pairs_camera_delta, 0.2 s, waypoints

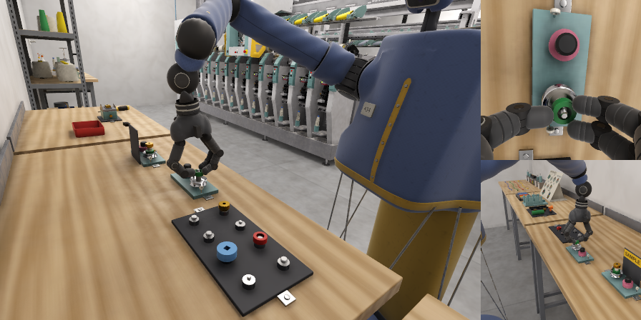R -122 38 757, 7 90 43, 82 -29 49, 17, tips 0 -20 158, 15 22 161, -15 18 160. Camera 365, 5 -93 -36

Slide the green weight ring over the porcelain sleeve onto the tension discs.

position x=+1 y=+7 z=+2 rotation rx=+0.1 ry=+0.0 rz=+0.0 grip=-15 thumb thumb_x=+0 thumb_y=+16 thumb_z=-10 index index_x=+0 index_y=-16 index_z=-8 middle middle_x=+0 middle_y=-11 middle_z=-5
